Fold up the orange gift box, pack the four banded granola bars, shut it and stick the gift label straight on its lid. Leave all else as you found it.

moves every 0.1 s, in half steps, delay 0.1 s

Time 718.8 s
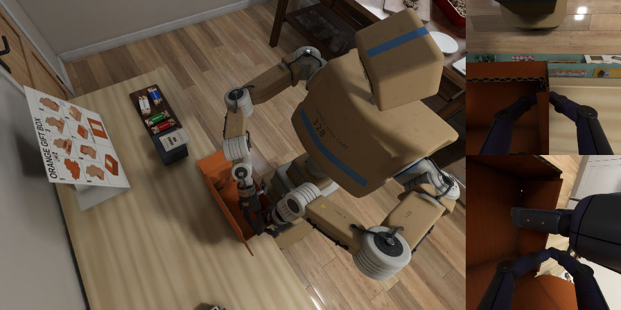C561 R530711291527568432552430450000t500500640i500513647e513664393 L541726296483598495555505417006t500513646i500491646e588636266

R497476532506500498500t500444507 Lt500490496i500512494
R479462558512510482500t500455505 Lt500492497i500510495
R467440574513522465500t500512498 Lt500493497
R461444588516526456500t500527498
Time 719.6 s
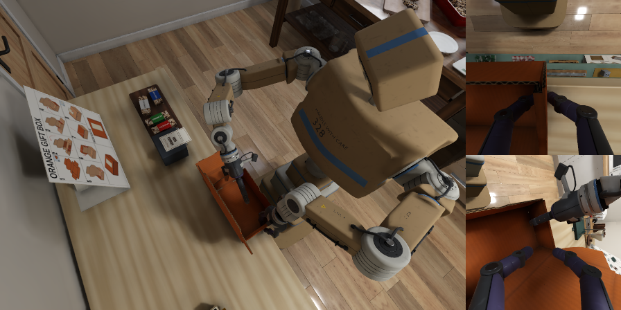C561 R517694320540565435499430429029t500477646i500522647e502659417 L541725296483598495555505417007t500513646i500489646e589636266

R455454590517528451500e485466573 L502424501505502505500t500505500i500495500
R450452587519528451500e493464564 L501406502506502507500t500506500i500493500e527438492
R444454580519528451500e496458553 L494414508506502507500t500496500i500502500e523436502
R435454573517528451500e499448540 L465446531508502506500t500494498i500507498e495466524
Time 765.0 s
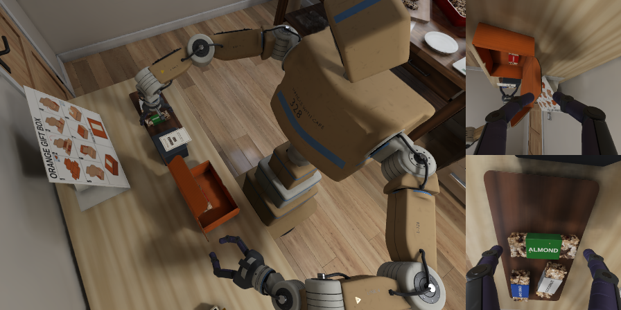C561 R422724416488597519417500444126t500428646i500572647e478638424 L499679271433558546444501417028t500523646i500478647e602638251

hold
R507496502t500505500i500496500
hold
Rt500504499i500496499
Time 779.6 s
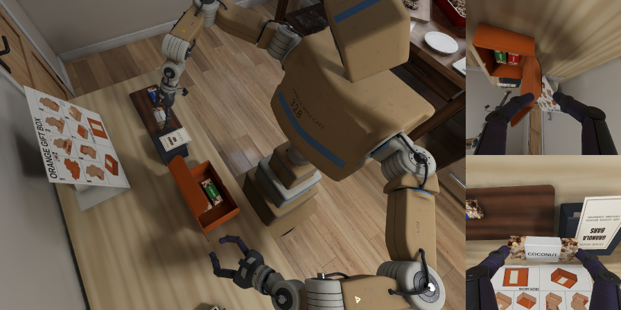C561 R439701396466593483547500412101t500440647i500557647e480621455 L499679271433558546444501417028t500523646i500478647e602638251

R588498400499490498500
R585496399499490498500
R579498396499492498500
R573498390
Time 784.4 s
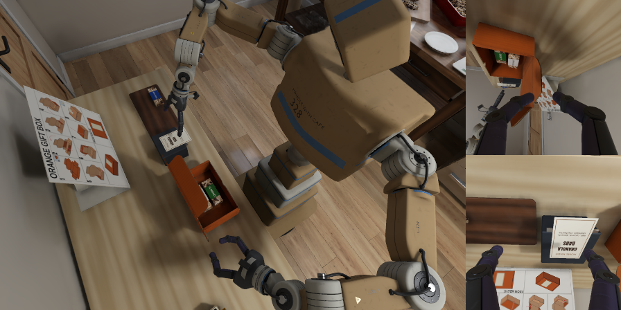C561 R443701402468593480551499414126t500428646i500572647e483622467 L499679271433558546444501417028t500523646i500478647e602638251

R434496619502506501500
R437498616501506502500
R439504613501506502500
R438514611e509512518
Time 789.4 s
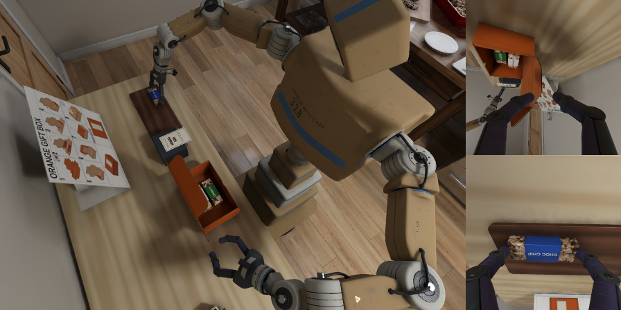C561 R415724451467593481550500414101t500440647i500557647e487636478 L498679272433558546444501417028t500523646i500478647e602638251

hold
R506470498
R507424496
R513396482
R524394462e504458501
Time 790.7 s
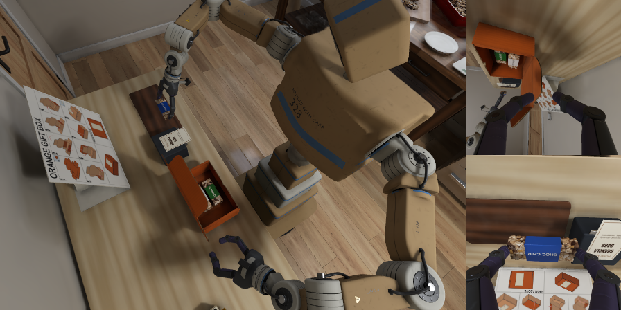C561 R439701408467593481552501415101t500440647i500557647e484623469 L498679271433558546444501417028t500523646i500478647e602638251

R566496390
R565496392e478480402
R567498391498498501500e485480396
R569496393
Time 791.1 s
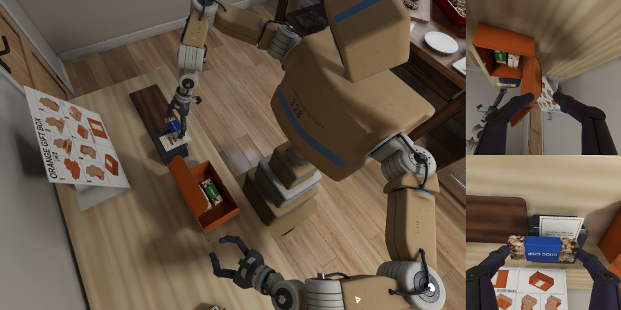C561 R453701384468593480553500415101t500440647i500557647e479619448 L498679271432558546444501417028t500523646i500478647e602638251

R570498397499498498500
R573498398
R573498400
R578498401e532494385
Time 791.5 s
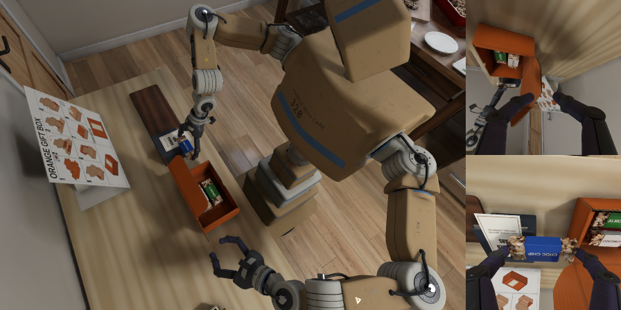C561 R468701361468593480554500416101t500440647i500557647e481618424 L499680271433558546444501417028t500523646i500478647e602638251

R579498405e543492388
R578498403e557486388
R574510408e560500398
R565526415e559522408
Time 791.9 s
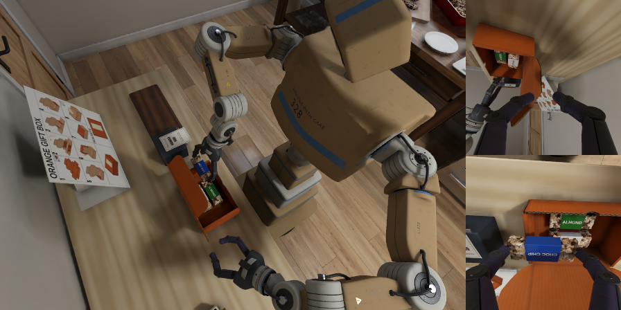C561 R484702339468593480553500415101t500440647i500557647e492616400 L499680271432558546444501417028t500523646i500478647e602638251

R546550437
R521576465
R503576489
R498558501
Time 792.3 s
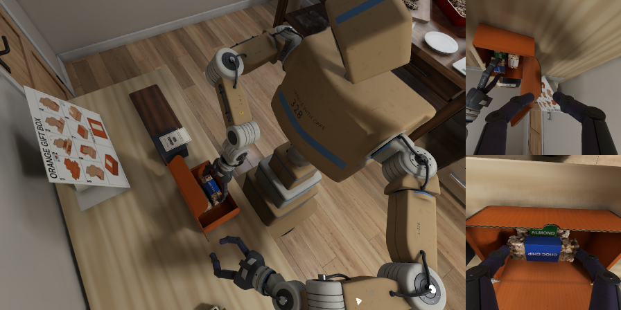C561 R490717329469593480553500415101t500440647i500557647e499626389 L499680271433558546444501417028t500523646i500478647e602638251

R497532505t500504501i500493501
Rt500501500i500500501
Rt500498500i500502500
Rt500496500i500504500
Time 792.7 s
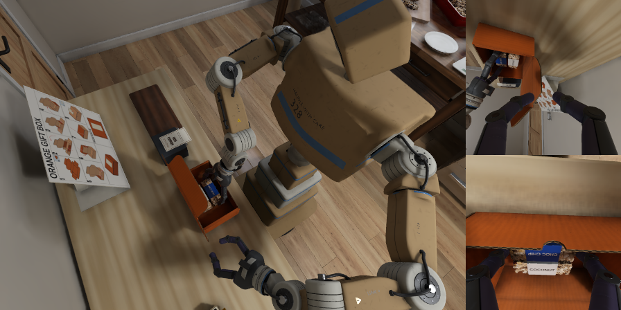C561 R490721330469593480554500416104t500439647i500560647e498629388 L499680271432558546444501417028t500523646i500478647e602638251

Rt500489500i500510500
Rt500491499i500510499
Rt500495499
hold
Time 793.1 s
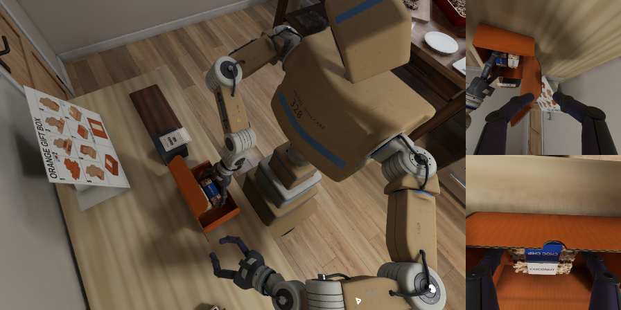C561 R490721330469593480554500416124t500429646i500569647e498629389 L499680271433558546444501417028t500523646i500478647e602638251

Ri500501500
hold
Rt500501500
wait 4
R500498506
hold
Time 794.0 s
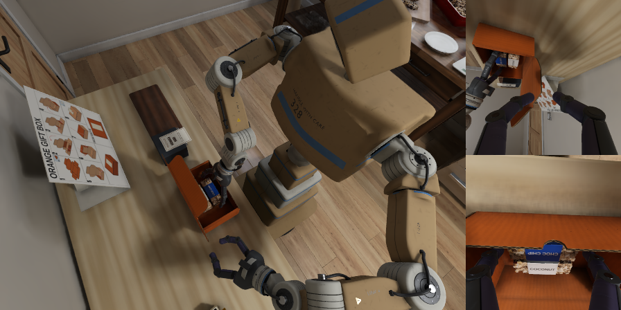C561 R490721330469593480554500416125t500429646i500570647e498629389 L499680271433558546444501417028t500523646i500478647e602638251

hold
R501498504
hold
R501494504498498501500
R502460508493486504500
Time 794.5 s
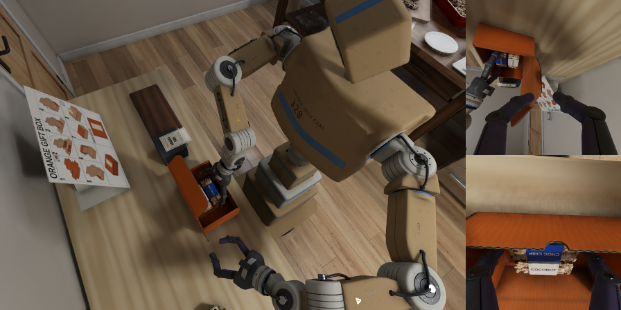C561 R490721330469593479554500416125t500429646i500570647e498629389 L499680271433558546444501417028t500523646i500478647e602638251

R502418514486470508500
R490406530480458510500
R475422545477456509500t500503500i500497500
R455448561477456509500t500512500i500488500
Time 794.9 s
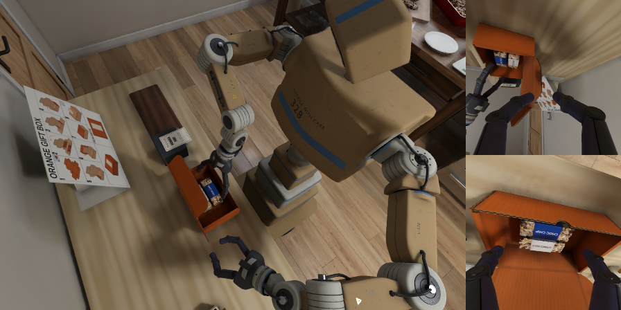C561 R487704335471586459575494434123t500430646i500570647e487618407 L499679271432557546444501417028t500523646i500478647e602638251

R440474575479458508500t500512500 L501500504
R432486582481460507500t500509500i500489500 L505536505
R430490582479460508500t500505500i500489500 L512578507499498502500
R427492581480460510500t500504500i500489500 L512566507499496502500
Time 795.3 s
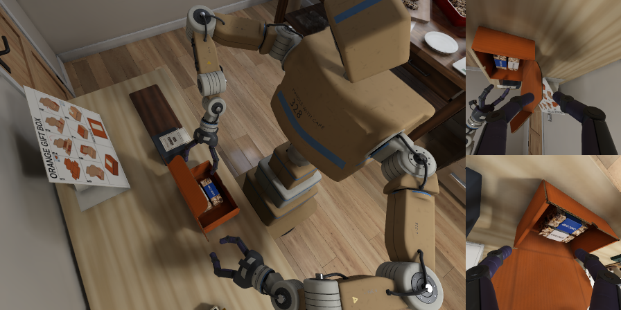C561 R474700351482577439592491461095t500444646i500555647e478624444 L499688272432557546444500417028t500523646i500478647e603643251

R425490580478458510500t500505500i500489500e517534632 L507528504
R418484563478456510500t500507500i500489500e518524586
R408476541478454510500t500508500i500489500e508520535
R403470511478454510500t500508500i500488500e493518481
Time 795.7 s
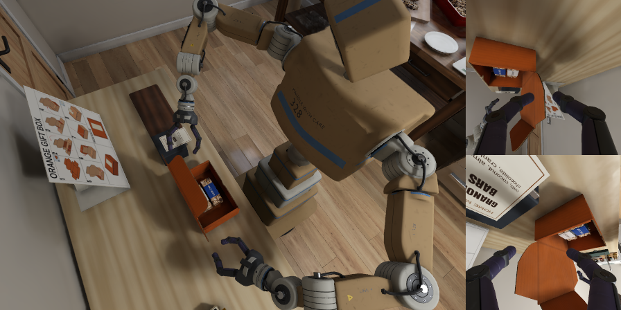C561 R456696364499565424600494493073t500451646i500541647e481630464 L500692272431557545445500416028t500523646i500478647e604645251

R412466482478458510500t500508500i500488500e481516435
R443472477485472506500t500508500i500488500e484512436
R483486490495488504500t500509500i500488500e493502467
Rt500511500i500494500
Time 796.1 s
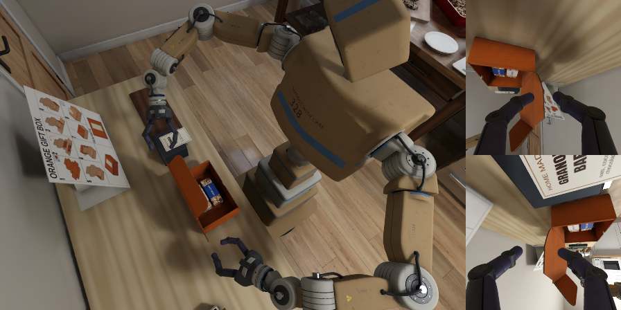C561 R443692361513558419599500516048t500462646i500527647e478631455 L500692272431557545445500416028t500523646i500478647e604645251

R504496501498502501500t500512500i500495500
Rt500512500
Rt500502499i500493498
Rt500503500i500499500
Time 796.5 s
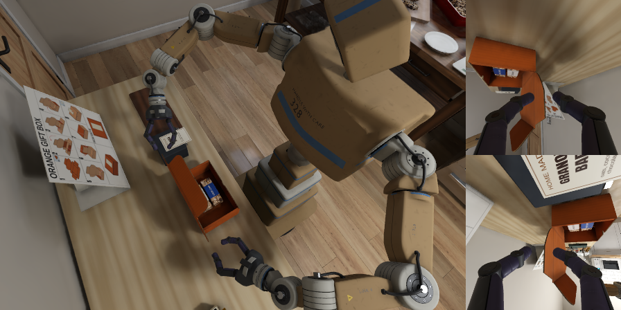C561 R443692360512557419599500515030t500475646i500521647e478632455 L500692272431557545445500416028t500523646i500478647e604645251

R502496501t500503500i500501500
L504496501
hold
L504496499
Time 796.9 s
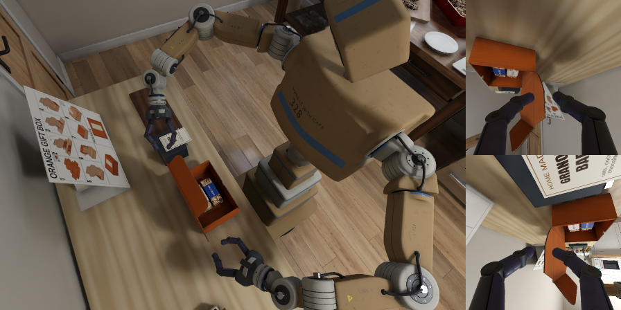C561 R443692360512557419599500515028t500478646i500522647e478632455 L500692272431557545445500416028t500523646i500478647e604645251

hold
hold
hold
R508502471500498500500 L478502519
R515506442 L454506536500498500500
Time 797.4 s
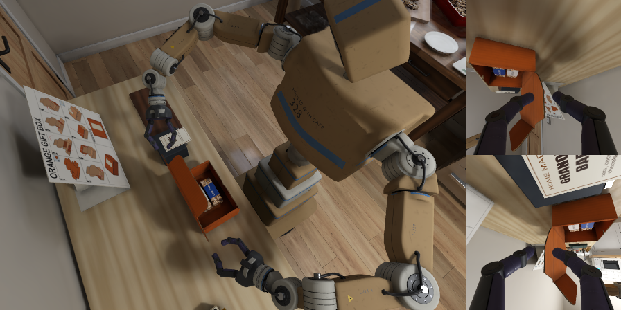C561 R443692360512557419599500515028t500478646i500522647e478632453 L500692272431557545445500416028t500523646i500478647e603645252

R519510436500498500500 L452512543
R523512448 L464512541
R518506474 L484506525
R510498493 L497498511
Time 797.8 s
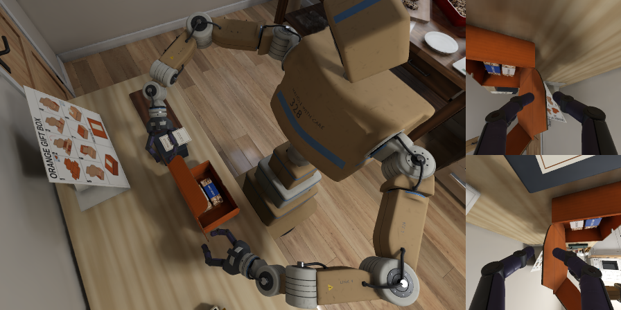C561 R447695347514557419599499517028t500478646i500522647e477634446 L490695280431557544446500416028t500523646i500478647e595647255

hold
Rt500505500i500495500 Lt500494500i500506500
L502498501
Rt500505500i500495500 Lt500494500i500506500
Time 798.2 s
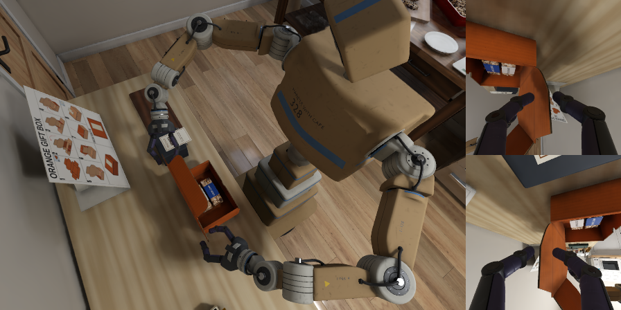C561 R447695347514557419599500516023t500480646i500520647e477634446 L490694281431557544446500416022t500520646i500481647e595647255

Rt500505500i500495500 Lt500494500i500506500
Rt500505500i500495500 Lt500494500i500506500
Rt500505500i500495500 Lt500494500i500506500
Rt500505500i500495500 Lt500494500i500506500
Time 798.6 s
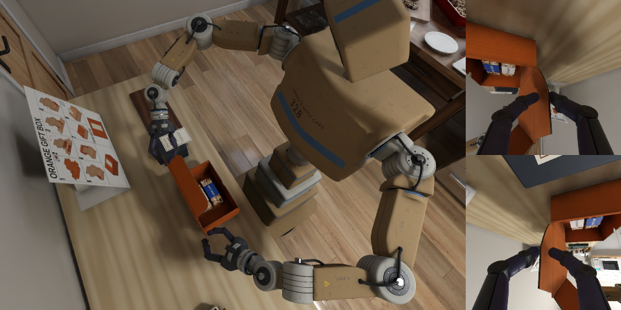C561 R447695347514557419599500516011t500487646i500514647e477634446 L490695281431557544446500416008t500512646i500488647e595648255

Rt500505500i500495500 Lt500494500i500506500
Rt500505500i500495500 Lt500498499i500502499
Rt500501500i500495500 Lt500494496i500510495
Rt500504498i500494497 Lt500488493i500518490
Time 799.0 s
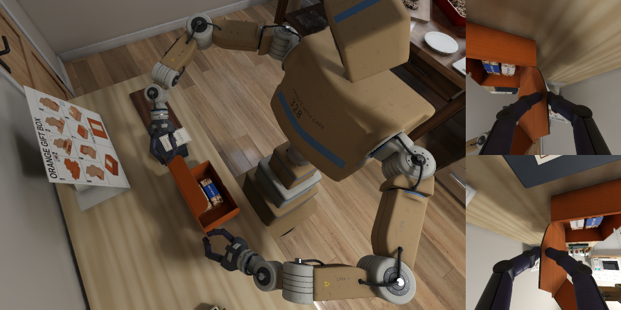C561 R447695347514557419599500516002t500491647i500510647e477634446 L490695281431557544446500416002t500509647i500491647e595648255

Rt500509495i500486493 Lt500484492i500523488
Rt500515492i500480488 Lt500485493i500522489
Rt500515492i500479488 Lt500486493
R502496501i500479489
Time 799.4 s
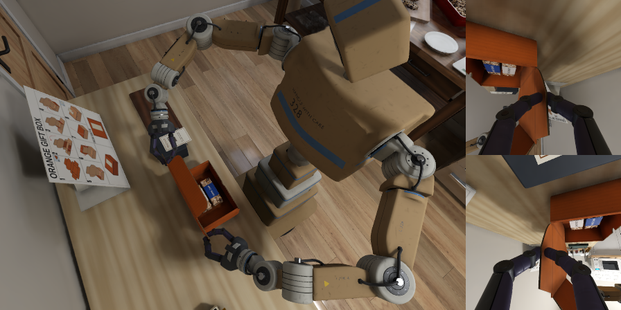C561 R448695347514557419599500517000t500493645i500508646e477634445 L490695281431557544446500416000t500507646i500492646e595648255

hold
hold
hold
R515498508500512500500 L513498511500490500500
R529500513500524500500 L524498520500480500500
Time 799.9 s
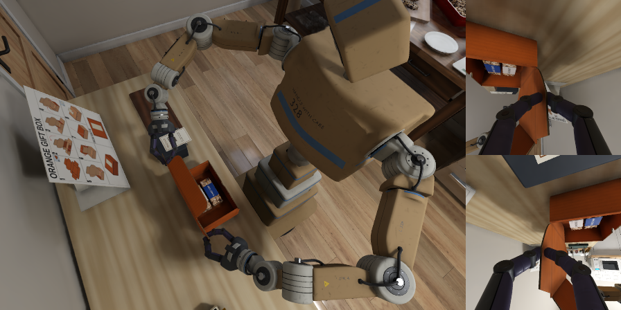C561 R448695347511557419599500514000t500493645i500508646e477634447 L491695281430557543448500415000t500507646i500492646e596648254

R538500516500530500500 L531498529500474500500
R539500512500532500500 L527500530500472500500
R538500504502532499500 L520500532500470500500
R539502499504532499500 L517502537499466498500
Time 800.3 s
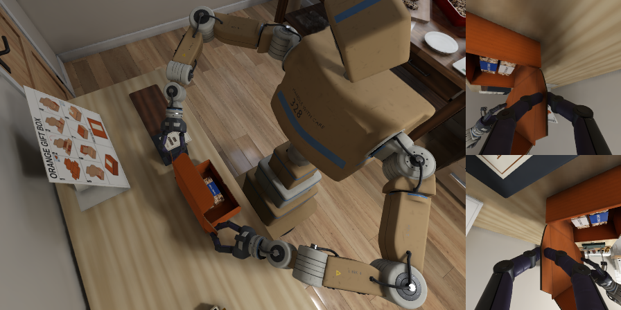C561 R455695350492558419599500490000t500493645i500507646e479634457 L496695286423558527467499406000t500508646i500493646e604652252

R542502494504530499500 L513502540501466496500
R541504490504530499500e493494477 L510504541501468496500
R537504485504528499500 L503504541499472496500
R534504480500524500500 L499504540499474498500
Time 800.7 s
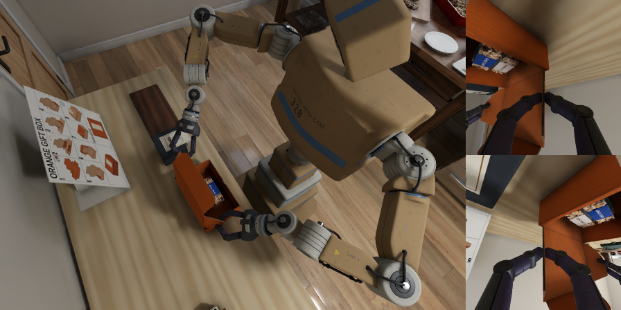C561 R462696349474560424595500468000t500494645i500507646e478633455 L498696293420560508490500400000t500507645i500493646e600653254

R530502475498522501500 L493504540501476502500
R526502474496518501500 L490504536501480504500
R526508480494510502500 L493508533500488506500
R524514491493504504500 L499514527498496507500
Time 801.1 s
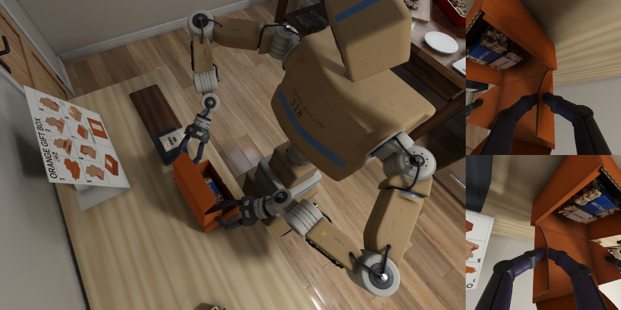C561 R467697345464557427590500455000t500494644i500508646e477635448 L497696300418557496505500400000t500506644i500492647e591656259

R523522500491500505500t500512495 L509520523498498509500
R523528506491498505500 L514526519501500510500t500489495i500522487
R519530509491498505500 L516532514501504510500
R515532510491496505500 L516534512499504511500
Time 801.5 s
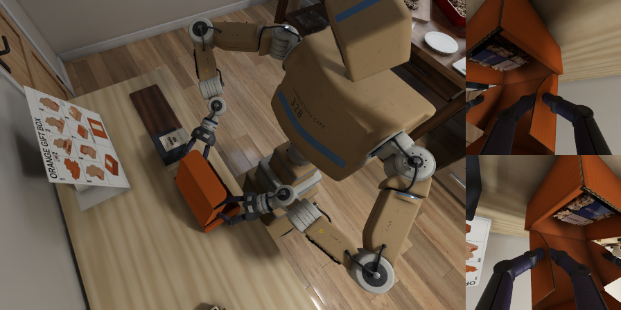C561 R471701346461551423589500454000t500495644i500509647e478643451 L500701303414551494507500400000t500506644i500491647e597663259

R510532512491496505500 L516534506499504511500
R506528513491496505500t500510496i500477487 L515530500498506509500
R504516507 L510520499498504507500e515510500
R502506501 Le500502500
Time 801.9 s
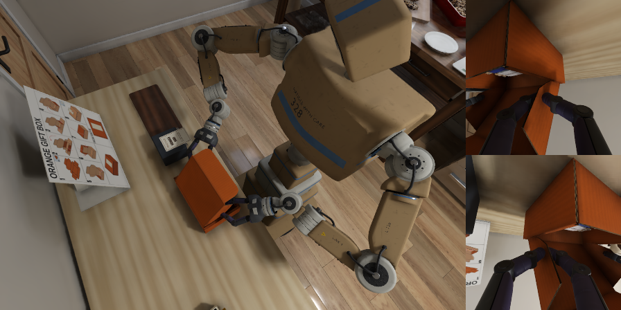C561 R472707349461546420590500456000t500495644i500509647e480651455 L502706303411545496505500400000t500505644i500491647e603668259

Ri500476486e498498494 Lt500490496i500524486
hold
hold
Rt500508497i500482490
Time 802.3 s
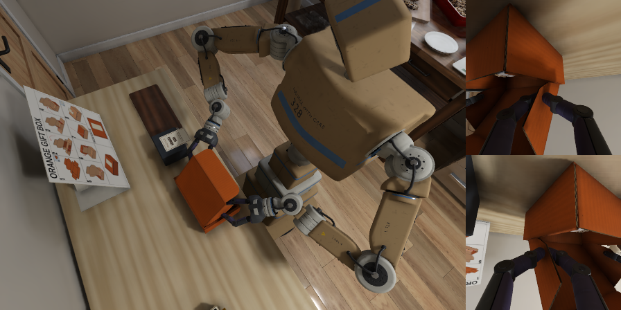C561 R472707349461545420590500456000t500495644i500509647e480651455 L502706303411545496505500400000t500506644i500492647e603668259

Rt500503499i500493497
Rt500499500i500501500
Rt500497500i500503500
Rt500495500i500504499
Rt500491501i500506499
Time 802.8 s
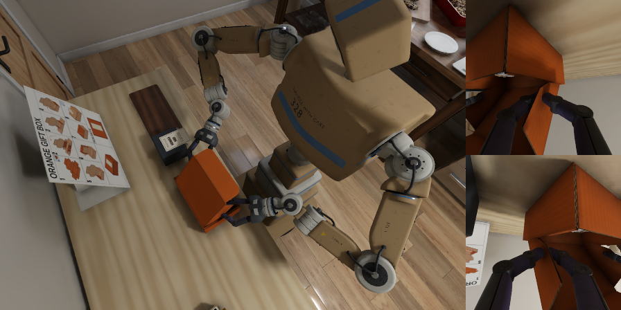C561 R472707349461546420590500456004t500491644i500512647e480651455 L502706303411545496505500400000t500505644i500492647e603668259

R502498499t500490501
Rt500494501i500502500 Lt500491496i500524485
R505498505500498500500t500498501
R527496523506490500500
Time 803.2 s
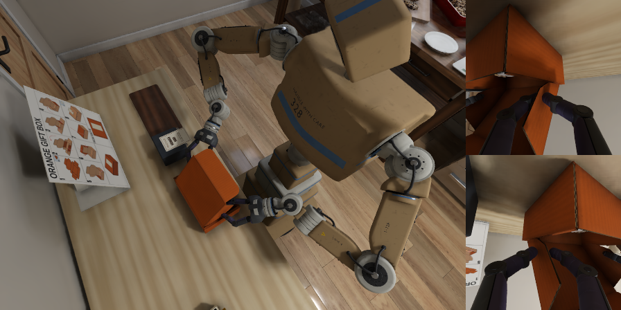C561 R472707349462546420590500457017t500483646i500516647e480651455 L502706303411545496505500400000t500505644i500492647e603668259

R544490546513480501500t500494500i500507500
R535468563519470501500t500482500i500519500
R513446569523466500500t500483500i500518500e515408573
R497424563527462499500e521400559
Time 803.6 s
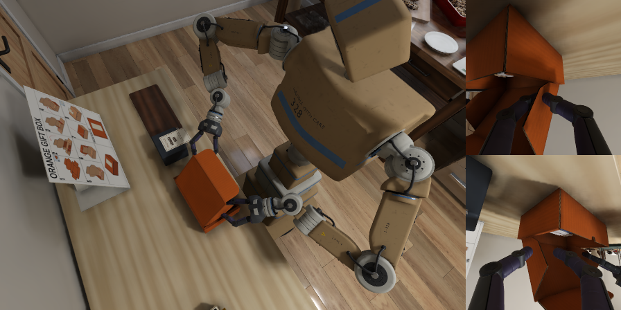C561 R479701361477555420597505475046t500468646i500530647e482639468 L502706303411545496505500400000t500506644i500492647e603668259

R490408545529460498500t500496500e520400534
R491402505529462500500 Lt500492497i500525485
R498404465529464500500
R512412432529462500500 L500502500
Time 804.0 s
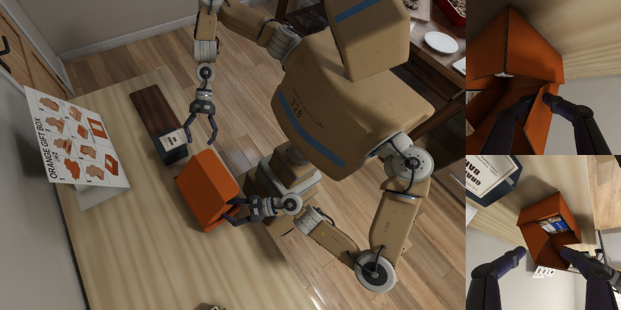C561 R478682363499570429600507505054t500464646i500535647e484620467 L502706303411545496505500400000t500506644i500492647e602669259

R527432413529462500500
R540460406527464499500
R548480399525464499500
R552496400523466502500e528466342
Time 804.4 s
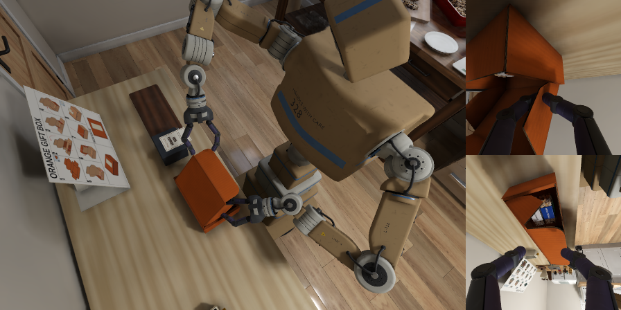C561 R485673344517583446595502533054t500464646i500535647e483606437 L502706303411545496505500400000t500506644i500492647e602669259

R555502401521466502500e545476337
R553508408518468503500
R550518419514472506500
R537528448502484516500
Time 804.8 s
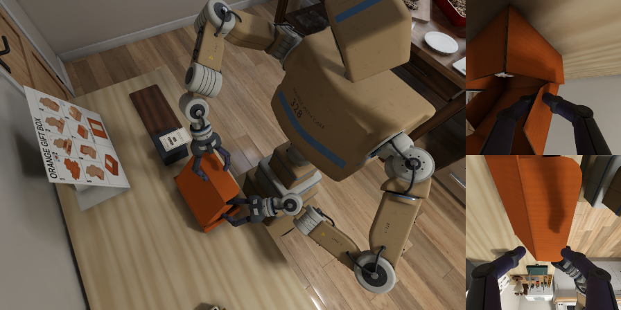C561 R496676324526590465584497554054t500464646i500535647e494604405 L502706303411545496505500400000t500506644i500492647e602668259

R525538478488496524500
R512538497479500529500 Lt500493498i500526484
R504536501477500529500
R497536497480502524500
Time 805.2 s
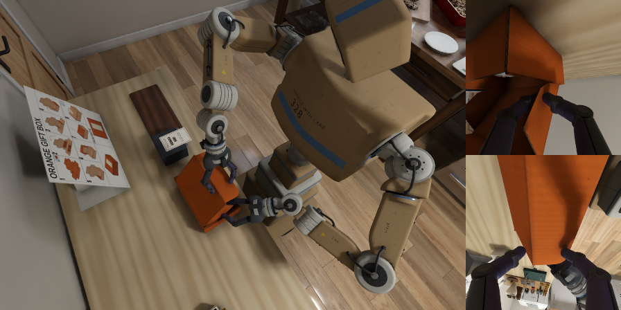C561 R499684320509589455581520555054t500464646i500535646e493605406 L502706303411545496505500400000t500506645i500492647e602668259

R490538493488502516500
R480538487505500495500
R473536485516500477500
R480522489513500480500
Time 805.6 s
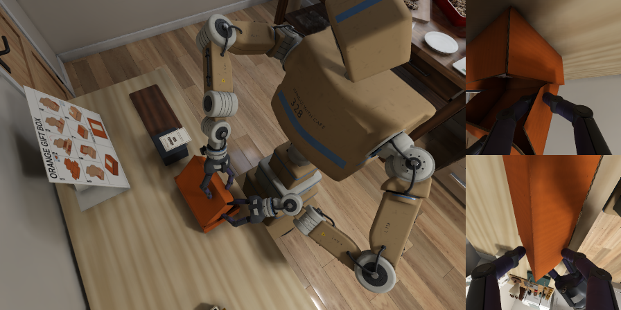C561 R495692317511589456582517555056t500464646i500537646e492612402 L502707303411545496505500400000t500506645i500492647e602668259

hold
hold
hold
hold
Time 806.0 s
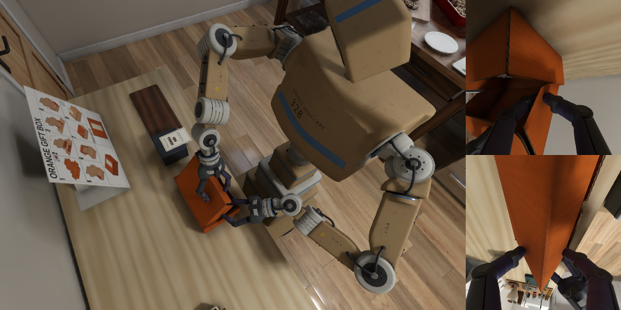C561 R494694317514590458582513556057t500464646i500537646e492613401 L502707303411545496505500400000t500506645i500492647e602668259

Ri500497501 Li500525484
R499502502501502498500 Lt500496499i500513494
R497506503 L505498505t500501500i500499500
R499504504501502498500 L529498515t500502500i500498500
Ri500496500 L555498524t500504500i500496500
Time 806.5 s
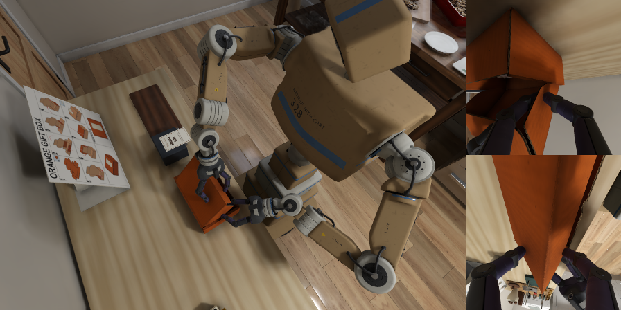C561 R494694317515590459583512555057t500464646i500537647e492614400 L504707304411545496504500400002t500508645i500489648e604669259

R501498504 L568496512t500506500i500495499
R501500504499500502500i500496499 L564494490
R506514507493500512500i500496499 L560492470i500498500
R512526511486500523500i500496499 L555486459t500502501
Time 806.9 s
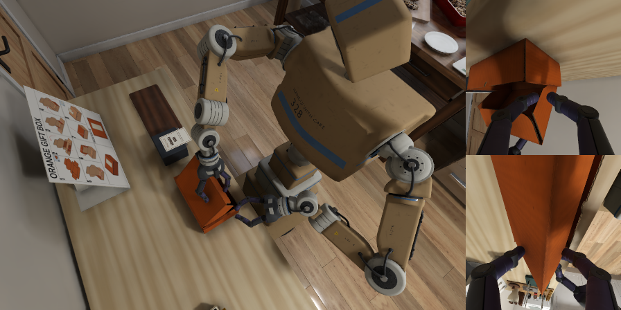C561 R495696317511589457582516554056t500463646i500536646e492614401 L518706302411545496504500400012t500514645i500485647e615670257

R515532515481500528500e488504516 L552478456504508505500
R515534515480500526500t500502499 L547474460507514509500
R512532513487500520500i500497500 L530482475504510507500i500501499
R510528512493500510500
